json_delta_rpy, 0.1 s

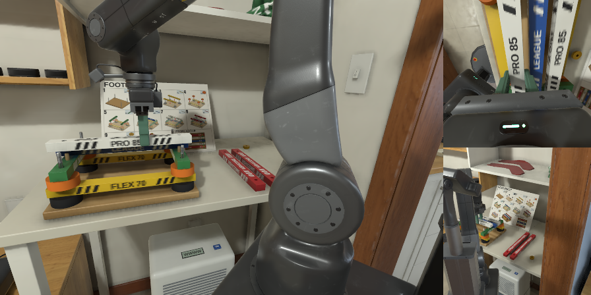R 453 16 141, 0 0 -100, 82 -58 0, 29. Base. Camera 12 324 286, 54 -79 -30, -82 -58 4

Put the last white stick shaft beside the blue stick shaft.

{"arm": {"position": {"x": -0.1, "y": 0.3, "z": -3.6}, "grip": 0.18}}
